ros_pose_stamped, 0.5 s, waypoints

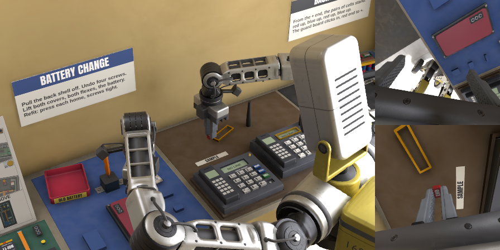R 532 -147 58, 1 0 -100, -97 22 -1, 13. L 410 280 186, 0 0 -100, 45 -89 0, 110. Base. Camera -405 1052 1235, 52 -61 -60, -77 -64 -1
right_pose: {position: {x: 0.5320, y: -0.1469, z: 0.0582}, orientation: {x: -0.623, y: 0.782, z: -0.003, w: 0.001}}
right_gripper: {position: 0.0127}
left_pose: {position: {x: 0.4099, y: 0.2801, z: 0.1863}, orientation: {x: 0.973, y: 0.231, z: 0.001, w: 0.002}}
left_gripper: {position: 0.1100}
base: {forward: 0.0000, left: 0.0000, turn_left: 0.000}

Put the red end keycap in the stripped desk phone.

right_pose: {position: {x: 0.3411, y: -0.1155, z: 0.0806}, orientation: {x: -0.587, y: 0.809, z: 0.002, w: 0.001}}
right_gripper: {position: 0.0000}
left_pose: {position: {x: 0.4098, y: 0.2801, z: 0.1861}, orientation: {x: 0.973, y: 0.231, z: 0.001, w: 0.001}}
base: {forward: -0.0001, left: 0.0000, turn_left: 0.000}
